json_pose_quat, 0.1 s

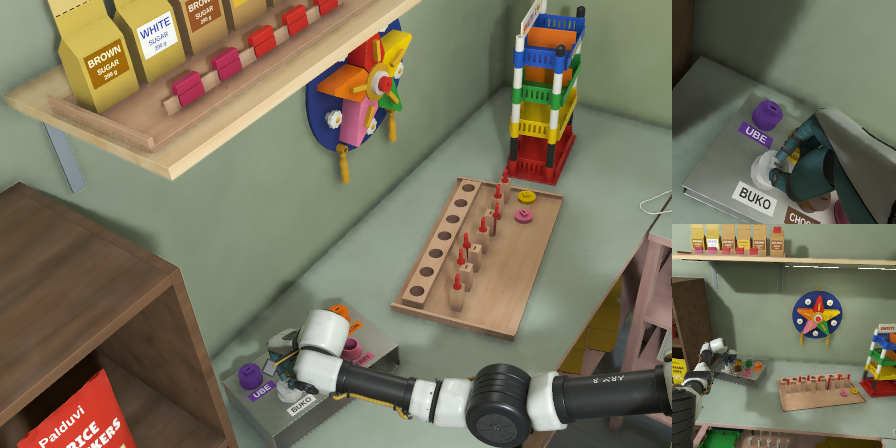R 731 -113 109, 5 8 -100, 93 -36 2, 3, tips 16 32 124, 17 56 125, 7 45 63, -10 43 56, -22 42 51. Base. Camera 99 566 1250, 44 -63 -65, -86 -49 -10
{"arm": {"position": [0.731, -0.113, 0.109], "rotation": [0.017, -0.824, -0.565, -0.045], "gripper": 0.003, "thumb": [0.016, 0.032, 0.124], "index": [0.017, 0.056, 0.125], "middle": [0.007, 0.045, 0.063], "ring": [-0.010, 0.043, 0.056], "little": [-0.022, 0.042, 0.051]}, "base": [0.000, 0.000, 0.000]}

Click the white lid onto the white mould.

{"arm": {"position": [0.732, -0.113, 0.109], "rotation": [0.016, -0.824, -0.565, -0.045], "gripper": 0.000, "thumb": [0.016, 0.034, 0.123], "index": [0.017, 0.055, 0.124], "ring": [-0.011, 0.043, 0.055], "little": [-0.021, 0.041, 0.051]}}
